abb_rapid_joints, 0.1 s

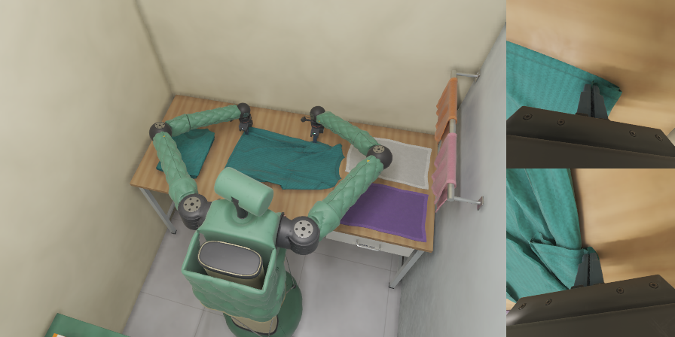R joints 88 33 -106 83 -82 80 -41, 855 -162 842, -17 0 -99, 99 0 -17, 1. L joints 87 45 -103 93 86 -74 -42, 834 264 840, 0 0 -100, 100 -1 0, 3. Torso joints 672. Base. Camera -510 -339 2698, 49 22 -84, 27 -96 -10
T_ROB_R: MoveAbsJ [88.4,32.9,-105.6,82.9,-82.1,79.5,-41.3], vmax, fine, tool0;
T_ROB_R: g_MoveTo 1.3;
T_ROB_L: MoveAbsJ [86.6,45.2,-102.8,93.1,86.0,-74.5,-41.6], vmax, fine, tool0;
T_ROB_L: g_MoveTo 2.7;
Set_torso [672.1];
Set_base [0.0,0.0,0.0];

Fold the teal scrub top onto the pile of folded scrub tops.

T_ROB_R: MoveAbsJ [88.7,32.9,-105.4,82.6,-81.8,79.9,-41.6], vmax, fine, tool0;
T_ROB_R: g_MoveTo 19.3;
T_ROB_L: g_MoveTo 0.0;
Set_base [0.0,-0.2,0.0];
